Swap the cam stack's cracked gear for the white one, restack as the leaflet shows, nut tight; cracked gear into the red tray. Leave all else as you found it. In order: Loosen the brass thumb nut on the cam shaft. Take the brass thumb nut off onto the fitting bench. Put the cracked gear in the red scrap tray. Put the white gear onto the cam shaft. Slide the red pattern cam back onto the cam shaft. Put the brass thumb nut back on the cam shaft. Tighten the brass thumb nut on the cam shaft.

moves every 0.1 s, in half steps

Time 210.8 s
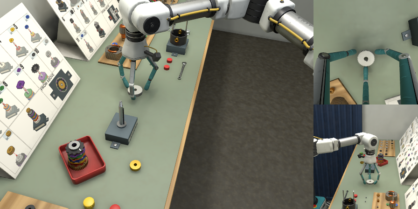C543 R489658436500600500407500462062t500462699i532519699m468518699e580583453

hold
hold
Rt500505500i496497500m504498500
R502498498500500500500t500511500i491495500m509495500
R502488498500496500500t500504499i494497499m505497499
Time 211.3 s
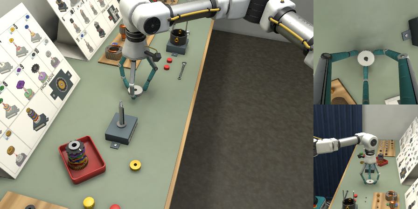C543 R489658436500600500407500462053t500468699i529517699m472516699e580583453

R502478498500492500500t500511497i484491496m516491496
R500464498500478500500t500519495i476486493m524486493
R502456498500466500500t500520495i475485492m526486492e500482498
R500452498500456500500m525486492
R502452498502452500500
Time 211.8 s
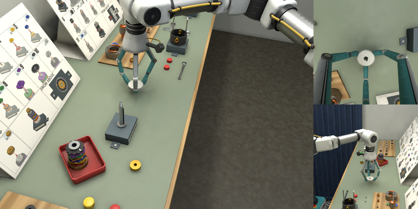C543 R489651436500600500417500445046t500471698i526515699m475515699e581581453

R500452496502450500500i475486492
R502452496500448500500
R500454496500448498500
R502454496500450498500
R500454494500450500500
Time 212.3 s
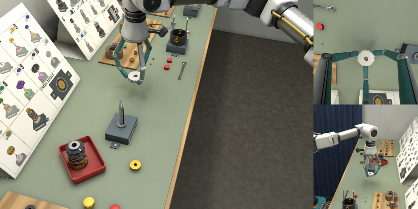C543 R489642436501600500442500419046t500471698i526515699m475515699e580578452

R500456494500450500500e498486496
R500458492500450500500e494480494
R500460492500450500500e492484494
R500462488500450500500
R500464486500450500500
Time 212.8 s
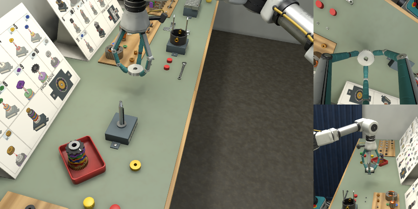C543 R489635435500600500471500404046t500471698i526515699m475515699e579575451

R498468484502450500500
R499468482502450500500
R497470480500450500500
R499472478500450500500
R499476478500450498500
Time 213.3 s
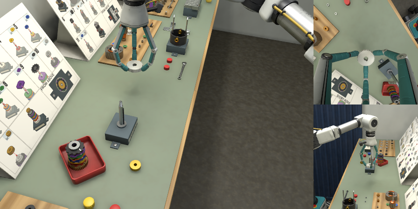C543 R489629432500600500506500400046t500471698i526515699m475515699e577573450

R497476476500450500500e486490492
R497478472500450500500e488488492
R497480470500450500500
R495482468500450500500
R495484468500450500500
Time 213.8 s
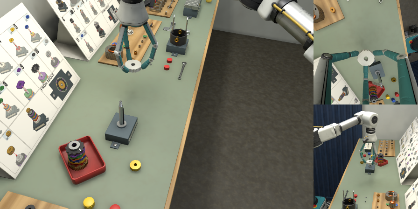C543 R488625427501600500541500409046t500471698i526515699m475515699e575571448

R495486466500450500500
R495488464500450500500
R493490460500450500500
R493492458500450500500t500518496i475485492m524485492
R493496456500450498500
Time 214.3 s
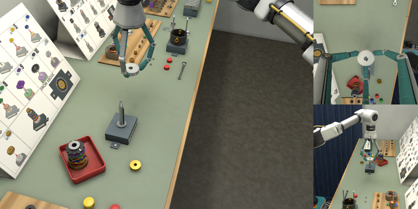C543 R486623419501600501573500432046t500471698i526515699m475514699e572571446

R493498456500450498500e480498487
R493498454500450500500
R493498454498450500500
R493496454498450500500
R493498454498450500500
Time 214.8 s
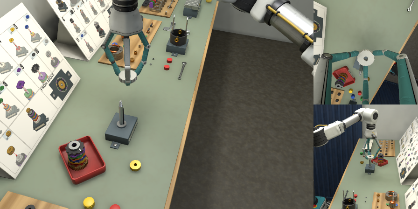C543 R485623410501600500593499462046t500471698i526515699m474514699e568571444

R493498454500450500500
R493498454500450500500
R493498454500450500500e480498485
R491498454500450500500
R493498456500450500500
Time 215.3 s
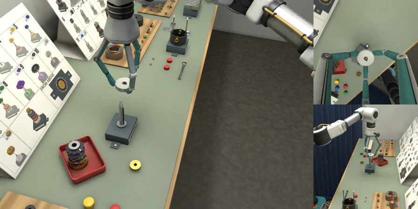C543 R483623401501600501600499497046t500471698i526515699m474514699e563571441

R493498454500450500500
R493498454500450500500
R493498454498452500500
R493498458498454500500
R495498464500460500500
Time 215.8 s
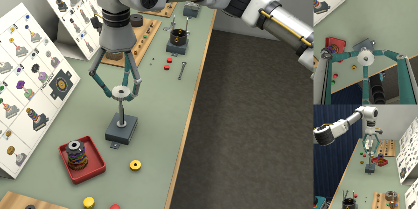C543 R482624393501600500595499531046t500471698i526515699m474514699e559572437

R497498476500474500500
hold
hold
hold
hold
R502504496
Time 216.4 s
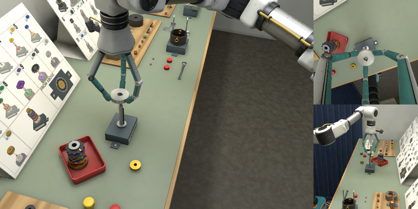C543 R481624391501600500592499539046t500471698i526515699m474514699e557572436

R504514496500498500500i476484492m525486492
R504528498
R502536498e502518506
R502536498e500514504
R502532496
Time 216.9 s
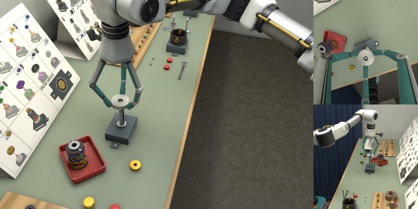C543 R481630391501600500592498540046t500471698i526514699m475514699e558575437

R502528496
R502526498
R500532498
R502538498
R502550496
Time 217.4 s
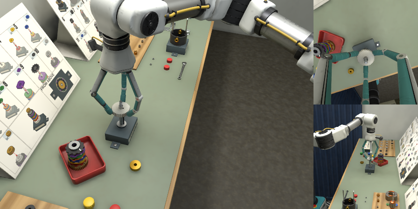C543 R482637391501600500592499540046t500471698i526514699m475514699e558578438

R502558496i475486492m524485492
R500556498
R502550498
R502536498
R502526498e500510502
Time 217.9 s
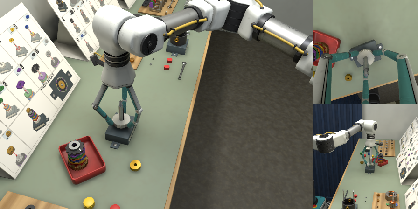C543 R482648391501600500592499540046t500471698i526514699m475514699e558584439

hold
hold
hold
hold
Rt500509498i487492497m512492497
Rt500499500i500500501m500500501
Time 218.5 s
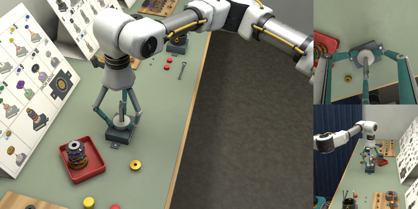C543 R481649391501600500592499540047t500470698i526514699m474514699e558584439

Ri501500500m499500500
Rt500499500i501501500m499501500
Rt500499500i501501499m499501499
Rt500498500i502501500m499501500
hold
Rm498501500
Rt500499500i501501500m498501500
R502496496t500498500
R502488496500502500500t500498501
R502476496500506500500
